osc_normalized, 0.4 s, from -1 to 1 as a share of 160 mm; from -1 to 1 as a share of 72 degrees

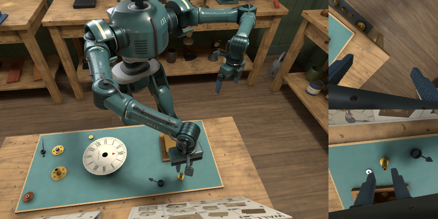R 606 -189 897, -1 0 -100, -36 -93 0, 31. L 439 197 992, 0 0 -100, 0 100 0, 110. Base. Camera 880 -482 1632, -55 40 -73, 58 81 1

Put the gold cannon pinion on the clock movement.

[-0.014, -0.011, -0.277, -0.006, -0.003, -0.007, 0.61, 0.000, 0.000, 0.000, 0.000, 0.000, 0.000, -1.00, 0.000, 0.000, 0.000]
